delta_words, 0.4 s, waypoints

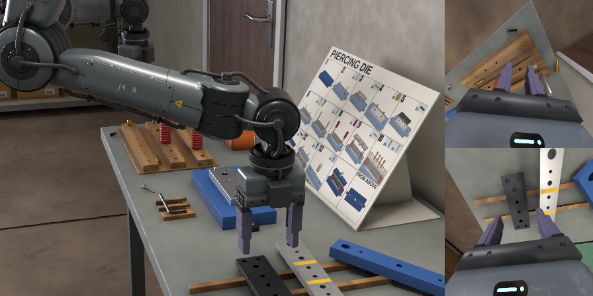R 79 512 941, 0 100 0, 96 0 30, 70. L -213 480 1681, 0 100 -1, 47 0 88, 29. Base. Camera 605, 0 35 94, 100 -1 0

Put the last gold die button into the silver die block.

R right 0 L left 23 down 26 away 18 tipaway 0 B500500500
